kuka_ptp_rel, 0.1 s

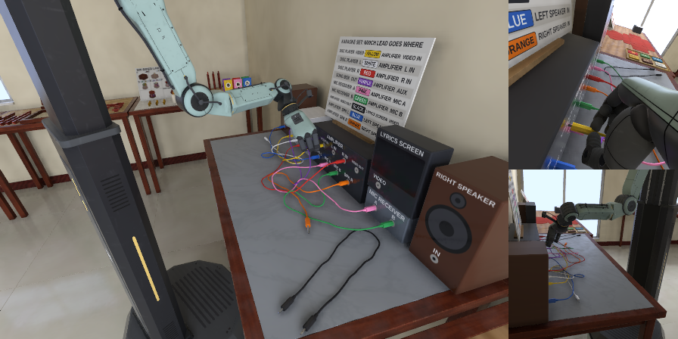R joints 13 12 79 -42 -90 120, 540 -260 892, 28 -21 -94, -59 -81 1, 0, tips 22 44 128, 25 64 130, 8 52 87, -13 49 77. Torso joints 803. Base. Camera -220 -746 1310, 59 65 -49, 71 -70 -6

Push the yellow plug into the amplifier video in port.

PTP_REL {A1 -0.02, A2 0.38, A3 -0.45, A4 0.00, A5 0.02, A6 0.04}
GRIP(0.3)
SET_middle({middle_x 0.0, middle_y 0.2, middle_z -1.7})
SET_ring({ring_x 0.0, ring_y 0.0, ring_z -1.2})
